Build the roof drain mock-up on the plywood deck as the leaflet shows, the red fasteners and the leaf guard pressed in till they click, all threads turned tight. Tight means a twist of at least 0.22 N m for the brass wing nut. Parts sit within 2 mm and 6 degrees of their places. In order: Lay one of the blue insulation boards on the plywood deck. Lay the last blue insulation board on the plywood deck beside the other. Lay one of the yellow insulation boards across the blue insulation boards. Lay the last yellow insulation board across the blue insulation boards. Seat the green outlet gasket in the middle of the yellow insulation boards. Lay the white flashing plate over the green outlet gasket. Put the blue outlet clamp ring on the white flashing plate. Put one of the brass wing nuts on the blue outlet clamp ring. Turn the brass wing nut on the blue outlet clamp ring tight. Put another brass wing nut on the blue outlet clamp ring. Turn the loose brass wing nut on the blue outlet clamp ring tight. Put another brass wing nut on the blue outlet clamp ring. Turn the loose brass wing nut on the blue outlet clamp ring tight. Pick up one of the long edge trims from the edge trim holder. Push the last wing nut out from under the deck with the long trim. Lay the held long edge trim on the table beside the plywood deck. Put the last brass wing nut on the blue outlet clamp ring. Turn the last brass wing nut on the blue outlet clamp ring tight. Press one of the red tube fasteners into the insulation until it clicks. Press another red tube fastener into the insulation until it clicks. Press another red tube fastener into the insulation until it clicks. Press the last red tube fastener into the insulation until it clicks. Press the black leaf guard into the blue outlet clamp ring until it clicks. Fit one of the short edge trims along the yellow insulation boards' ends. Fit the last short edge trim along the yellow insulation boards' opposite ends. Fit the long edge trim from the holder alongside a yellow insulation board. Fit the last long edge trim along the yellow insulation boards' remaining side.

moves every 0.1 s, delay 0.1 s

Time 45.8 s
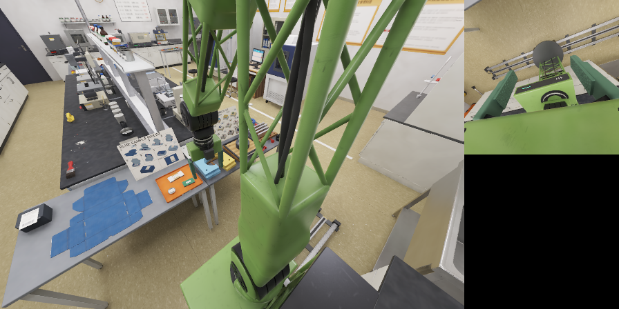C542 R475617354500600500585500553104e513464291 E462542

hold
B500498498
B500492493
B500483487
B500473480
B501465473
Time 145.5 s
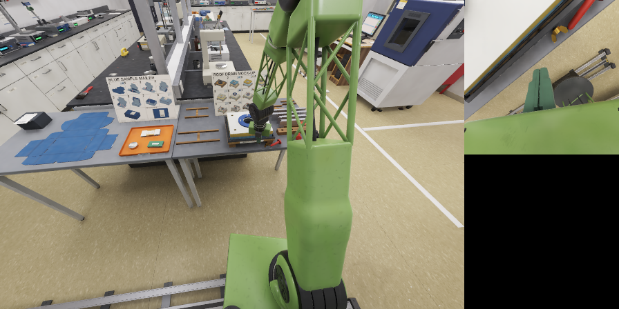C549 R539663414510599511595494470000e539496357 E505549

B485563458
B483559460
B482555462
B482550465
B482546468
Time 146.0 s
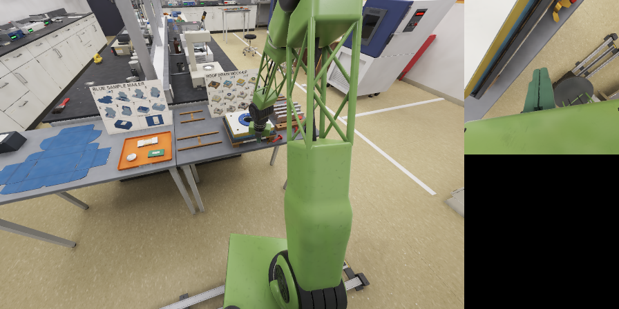C549 R539663414510599511595494470000e539495357 E505549

B484541471
B485536474
B486530477
B487524481
B490519486
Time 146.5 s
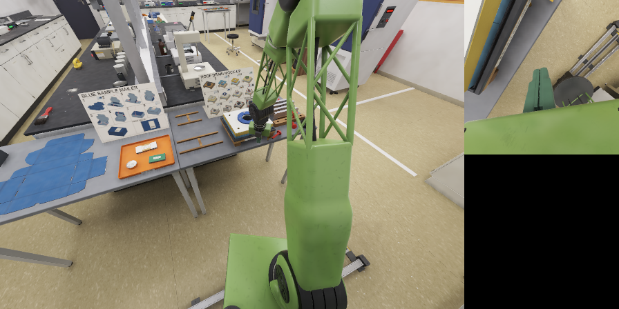C549 R539662414510599511595494470000e539495357 E505549

B493514490
B495508494
hold
hold
hold
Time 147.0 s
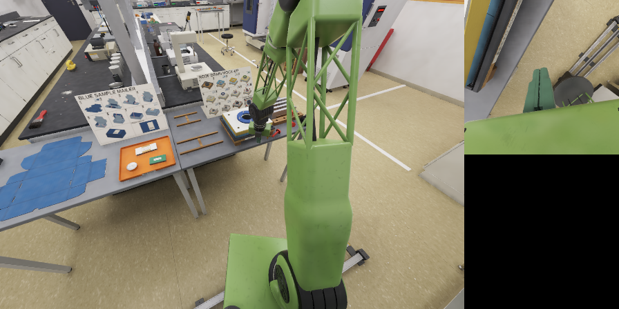C549 R539663414510599511595494470000e538496357 E505549

hold
hold
R508502510500492501500
R516504520499485502500
R521505524499483502500
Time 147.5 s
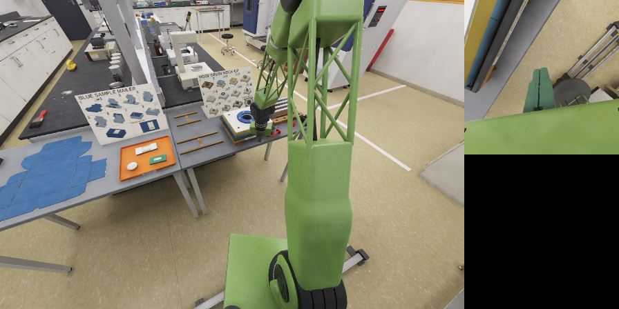C548 R543663418507599511598495481000e542497360 E505549

R519504522500482502500
R519504522501482502500
R520505523501482502500
R520505524501481501500
R520504524501481501500
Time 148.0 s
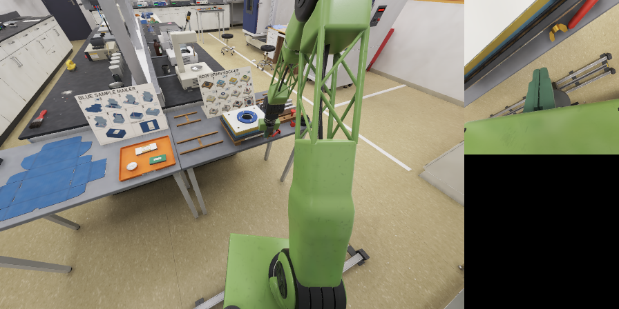C548 R553666431500599513599498515000e552502366 E505549

R520504523501481502500
R518504521501483502500
R514504517502487501500
R506501509501493500500
hold
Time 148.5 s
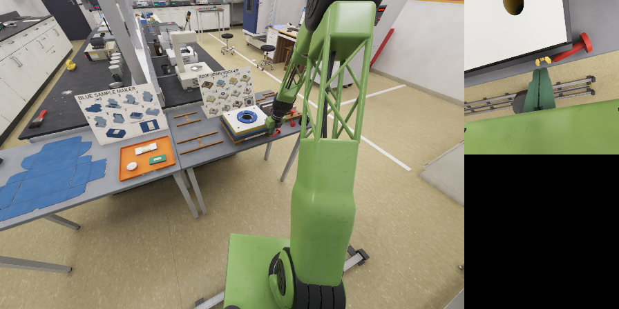C549 R561667440494599513592500540000e560506371 E505549

R500500500
hold
hold
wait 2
R500510501
R500520502
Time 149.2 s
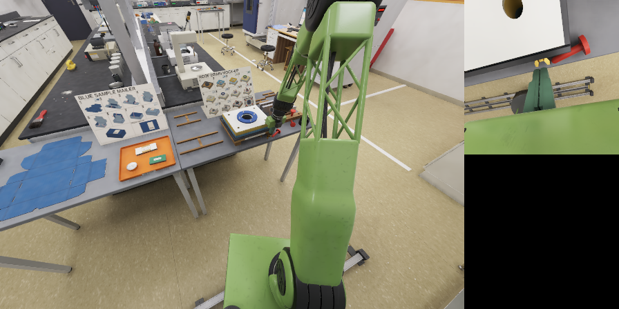C548 R562669440494599514592500540000e560507372 E505549

R500522503
R499516502
R499511502
R500508501
hold
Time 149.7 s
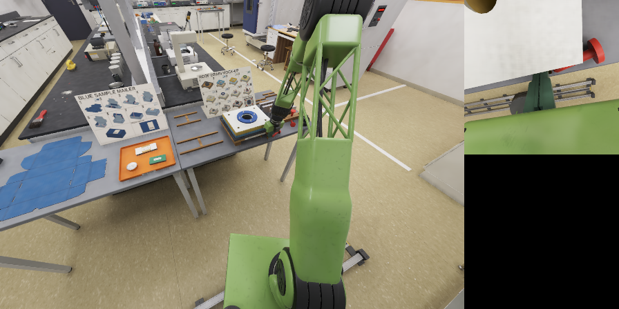C549 R561677441494599513592500540000e560513378 E505549

R499501500
R492501499
R487501498
R490502498
R496500499
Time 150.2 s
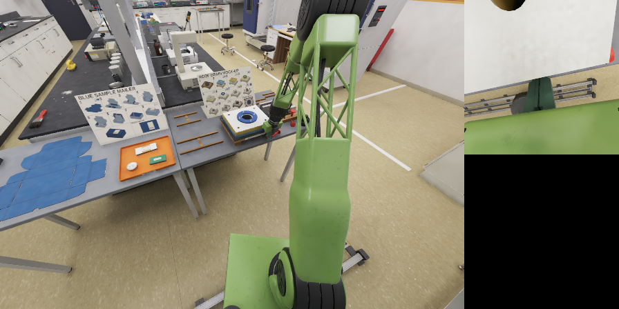C548 R558677441494599514592500540000e558513378 E505549

R500490499
R500480498
R501476496
R501481497
R501489499
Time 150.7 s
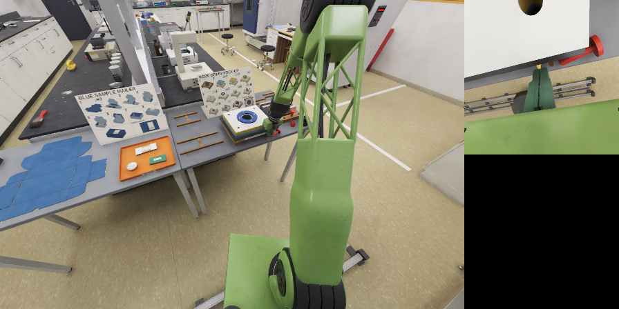C549 R558668439494599514592500540000e558507371 E505549

hold
hold
hold
hold
R500500500
hold
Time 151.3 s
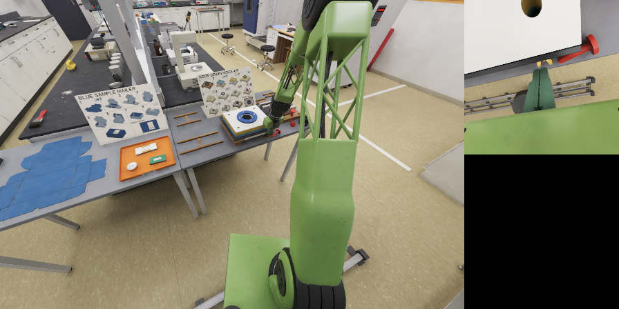C548 R558667439494599513592500540000e558506371 E505549

hold
R502500501
R504500502
R504500501
hold
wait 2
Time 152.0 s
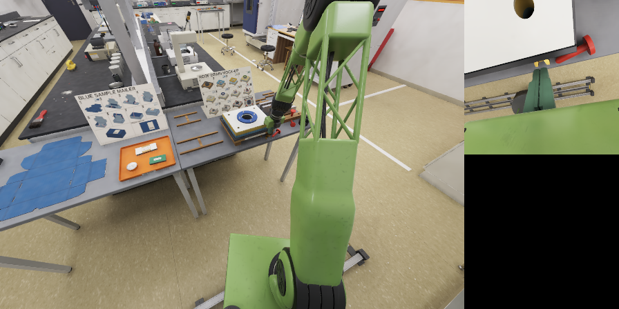C549 R559667440494599513592500540000e559506371 E505549

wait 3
R499510501
R499519503
R499522504
R499517502
R499511501
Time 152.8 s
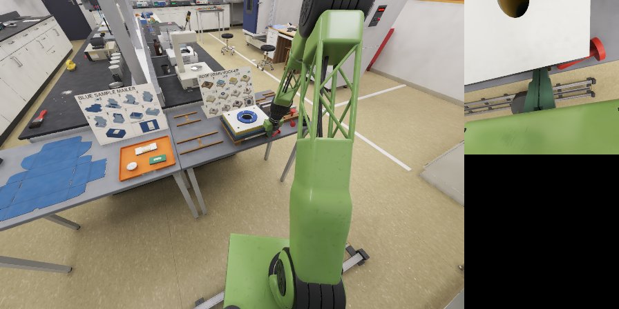C548 R559675441494599513592500540000e559512377 E505549

R500507501
R500502500
R499501500
R493501497
R488501495
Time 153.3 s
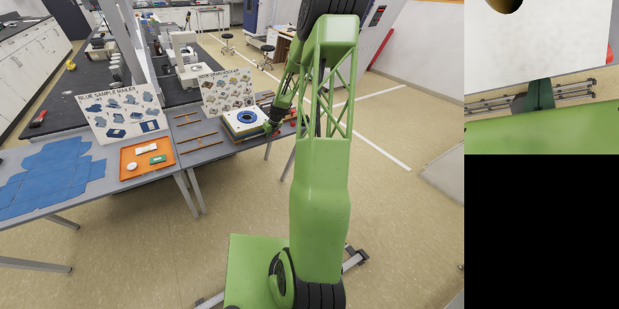C549 R558677441494599513592500540000e558512378 E505549

R490501496
R497499498
R501490498
R501480497
R502476497
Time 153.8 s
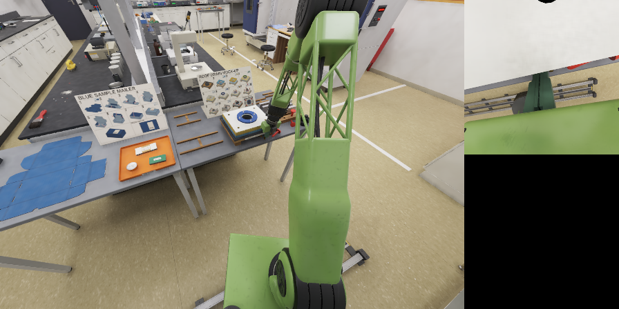C548 R556673439494599514592500540000e556509374 E505549

R502481497
R501489499
hold
hold
hold
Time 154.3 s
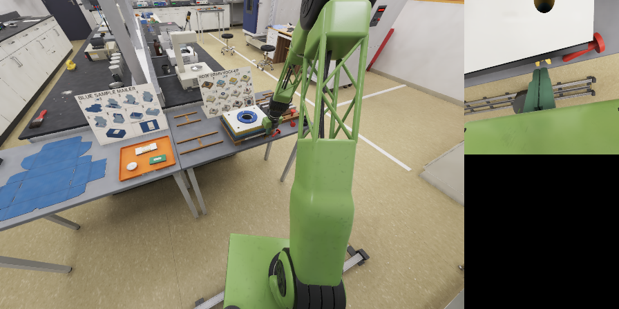C548 R556667438494599513592500540000e556506370 E505549

hold
R500489500
R500478499
R500475499
R500482500
R500489501
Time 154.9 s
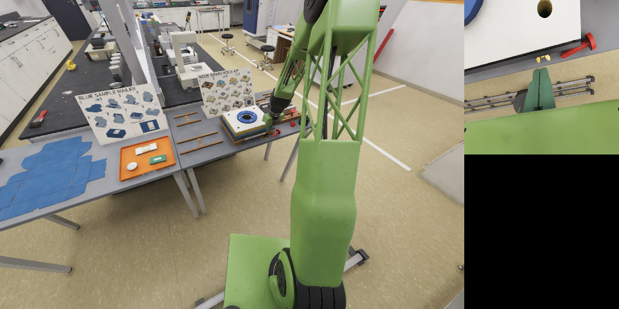C549 R556659438494599514592500540000e556500364 E505549

hold
hold
hold
hold
B496507495
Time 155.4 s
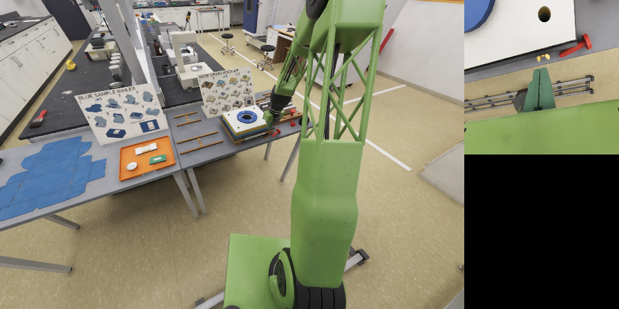C548 R556657438494599513592500540000e556500364 E505549

B489520487
B482534478
B476543472
B471547469
B470546469
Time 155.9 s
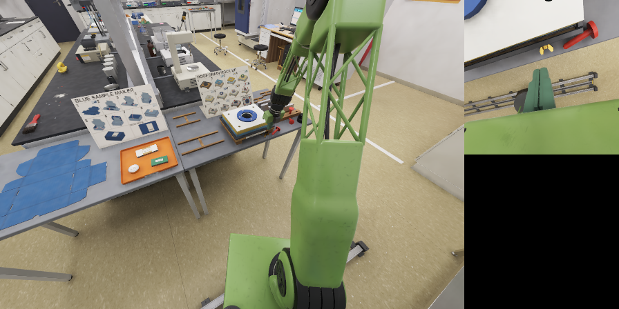C549 R556657438494599513592500540000e555500362 E505549

B473541472
B479531478
B486518487
hold
hold
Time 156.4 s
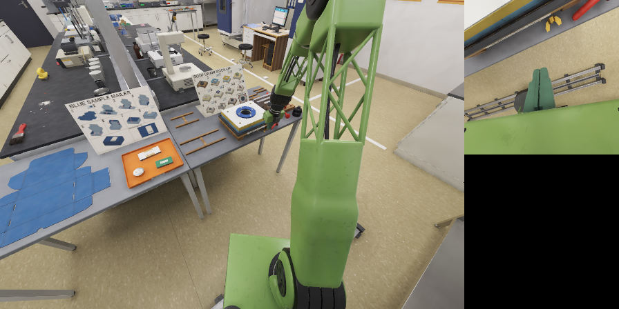C548 R556657438494599514592500540000e556500364 E505549

hold
hold
hold
hold
R502505511502500501540
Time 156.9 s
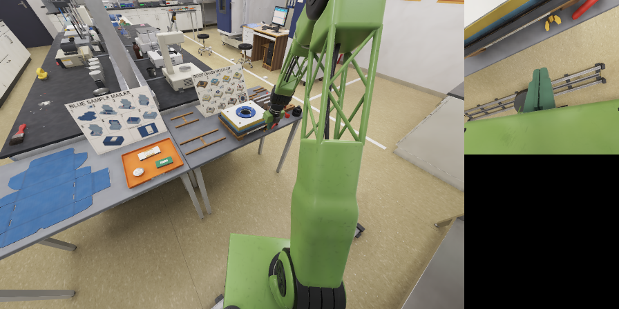C549 R556657438494599513592500540000e556500364 E505549

R504511523503499502540
R506516533504499502540
R506516536506499502534
R504514530505499502500
R503510521504499502500
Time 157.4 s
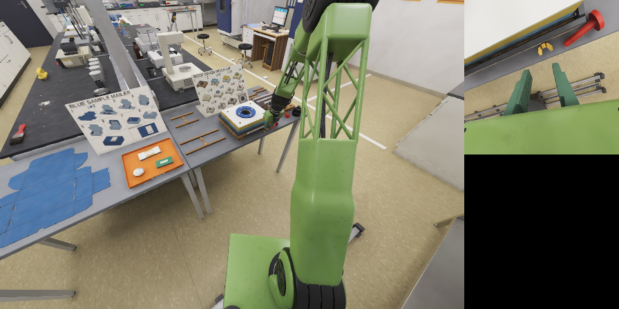C549 R559665454491597520591500542045e559509374 E505549

R502504511
hold
hold
hold
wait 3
R500505502500493500496
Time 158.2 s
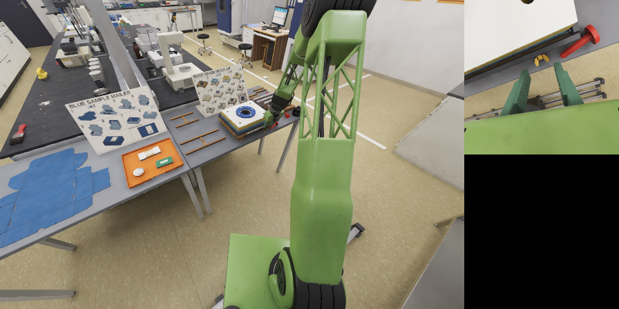C549 R559666456490597523591500542045e560510375 E505549

R499512503500487500500
R498519505500487500500
R497520505500490500500
R497518505
R498515504
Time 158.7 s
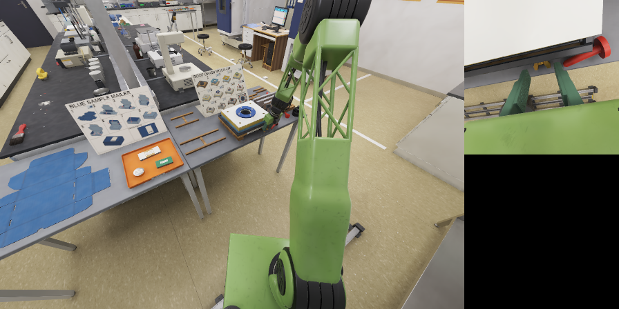C549 R558674459486597520581500558040e561517382 E505549

R499509502500500500500
R500505500
R500503500
R500502500
R500503500
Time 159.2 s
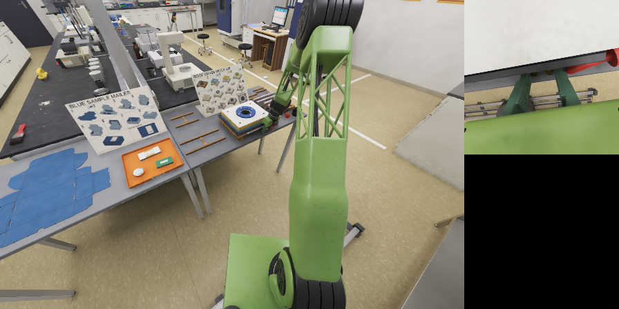C548 R558678459486597520581500558041e561520384 E505549

R500502500
R500502500
R500502500500500500490
hold
R500502500
